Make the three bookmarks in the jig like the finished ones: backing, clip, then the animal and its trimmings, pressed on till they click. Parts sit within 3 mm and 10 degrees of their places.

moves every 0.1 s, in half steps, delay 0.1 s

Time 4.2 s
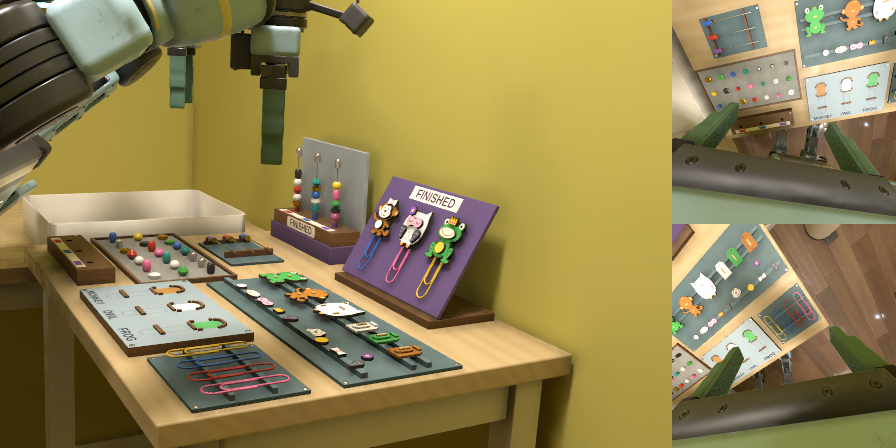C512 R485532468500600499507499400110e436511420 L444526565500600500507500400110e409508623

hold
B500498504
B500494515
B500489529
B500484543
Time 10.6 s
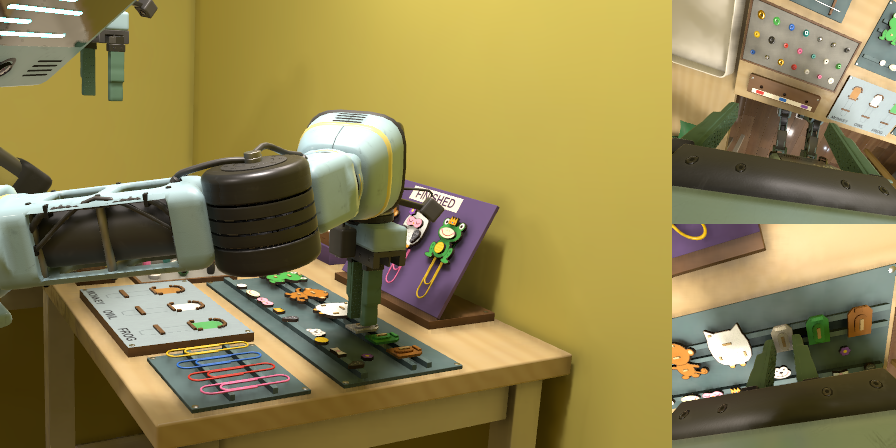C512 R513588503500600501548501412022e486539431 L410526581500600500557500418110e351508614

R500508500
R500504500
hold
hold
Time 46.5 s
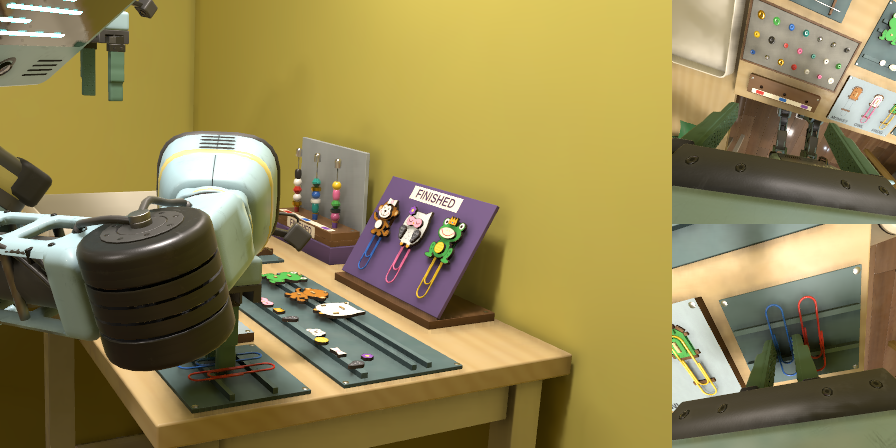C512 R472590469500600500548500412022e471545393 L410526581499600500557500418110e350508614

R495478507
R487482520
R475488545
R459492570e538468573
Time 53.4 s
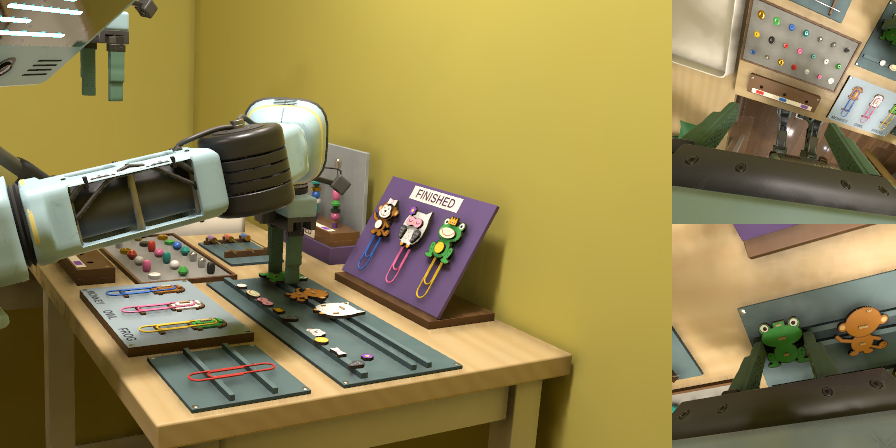C512 R485588557500600500548500412049e477536480 L410526581499600500557500418110e350508614

R490482475
R484488450
R475492423
R468494404
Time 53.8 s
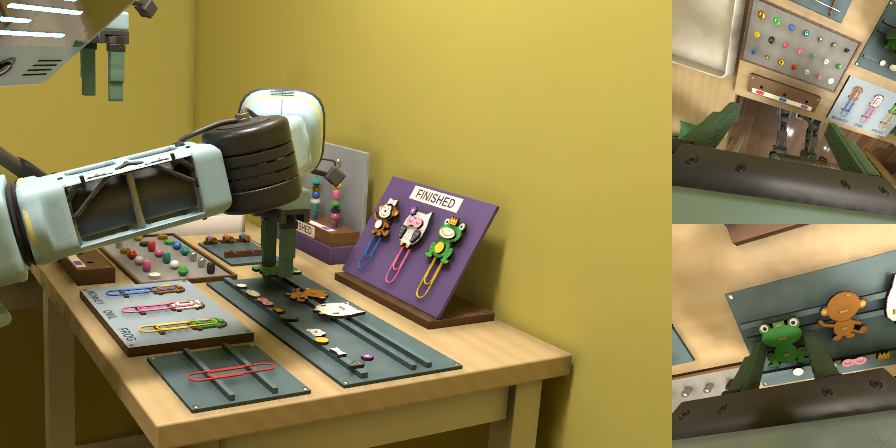C512 R480585544501600500548500412049e481533469 L410526581500600500557500418110e350508614

R465496398
R467496398e517492406
R467498400e511490405
R465500398
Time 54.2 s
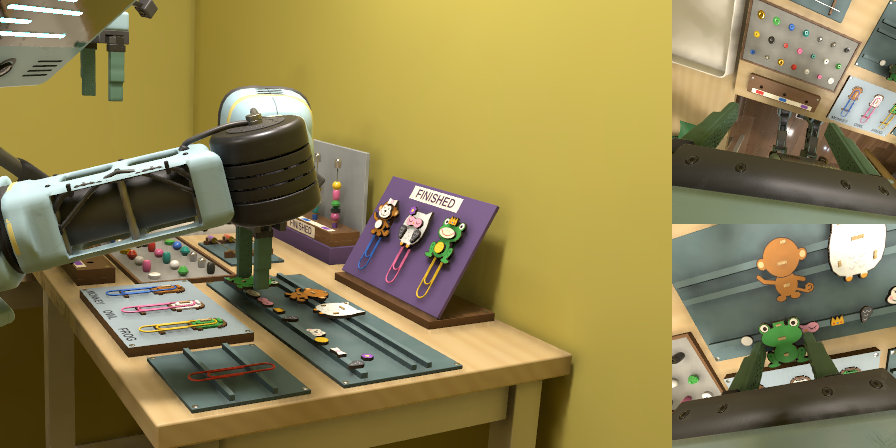C512 R474584525501600500548500412049e485532448 L410526581499600500557500418110e350508614

R465502398
R468506406
R473506421
R480508438
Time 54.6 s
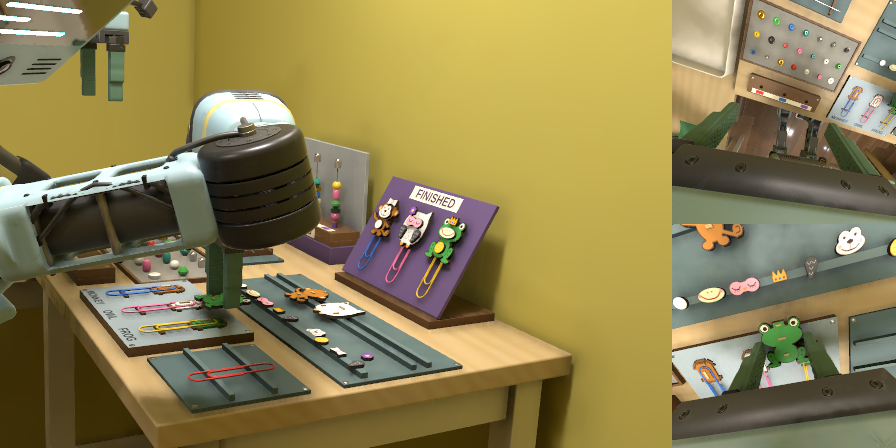C512 R466585505500600500548500412049e485534430 L410526581499600500557500418110e350508614

R487510460
R493510479500500500500
hold
hold
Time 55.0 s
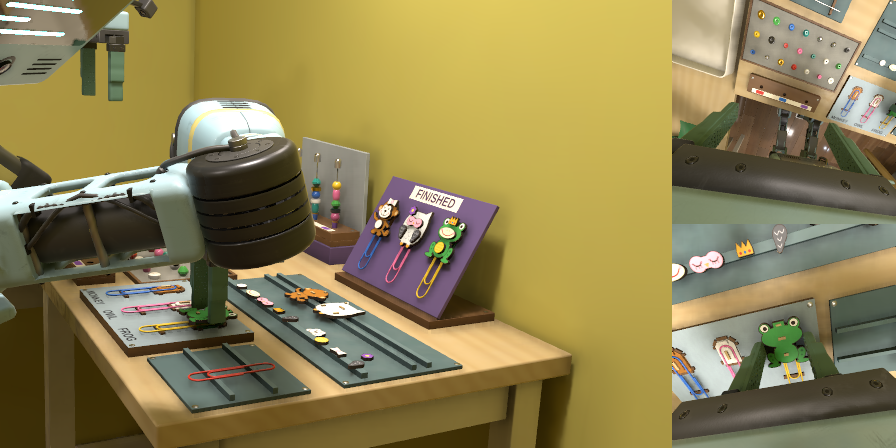C512 R464587500500600500548500412049e484535425 L410526581499600500557500418110e350508614

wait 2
R502502500
R502504500
R502506500
R500508500e498494500
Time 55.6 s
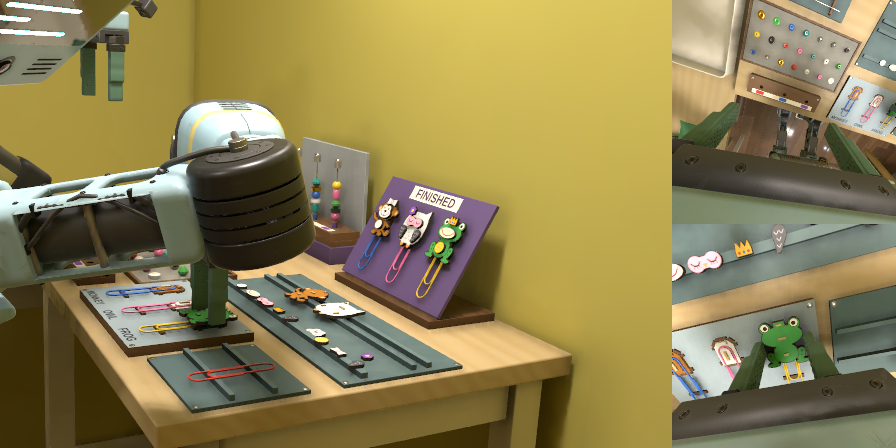C512 R465587500500600500548500412049e484536425 L410526581500600500557500418110e350507614

Re498496502
hold
hold
hold
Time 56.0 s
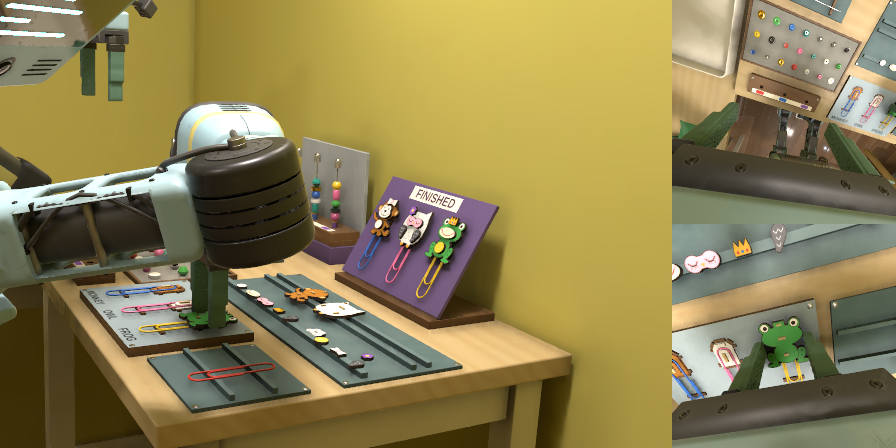C512 R465588500500600500548500412049e484535425 L410526581500600500557500418110e350508614

R500502500500500500510
R500502500500500500503
R500498500
R500488500
R502484502
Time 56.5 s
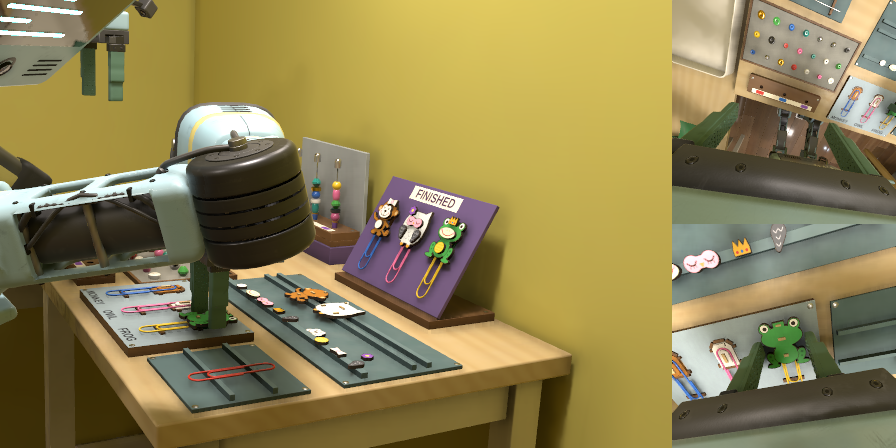C512 R465588499500600500548500412052e484535425 L410526581499600500557500418110e350508614

R505490503
R505498503
R504500501
R504502501
